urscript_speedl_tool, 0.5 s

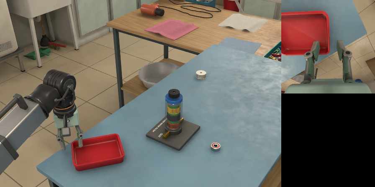R -251 723 841, 0 100 0, -97 0 -23, 42. Base. Camera 788, -2 54 84, 100 4 0

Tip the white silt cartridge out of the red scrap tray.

speedl(in_tool([0.000, 0.000, 0.058, 0.00, 0.00, 0.00]), a=5)
rq_move(143)
set_base([0.000, 0.000, 0.000])
